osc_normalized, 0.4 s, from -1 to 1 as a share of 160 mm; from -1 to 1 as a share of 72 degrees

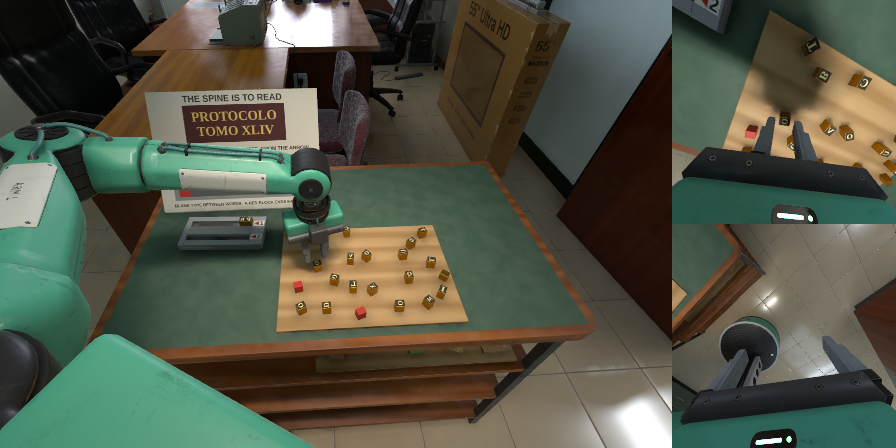R 404 -414 324, 0 0 -100, 0 -100 0, 110. L 516 265 60, 0 0 -100, 70 -72 0, 26. Base. Head 25 45. Camera 128 34 600, 64 30 -71, 42 -91 0

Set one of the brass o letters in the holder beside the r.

[0.000, 0.000, 0.000, 0.000, 0.000, 0.000, -1.00, 0.017, -0.001, -0.137, 0.001, 0.002, 0.011, 0.52, 0.000, 0.000, 0.000, 0.000, 0.000]
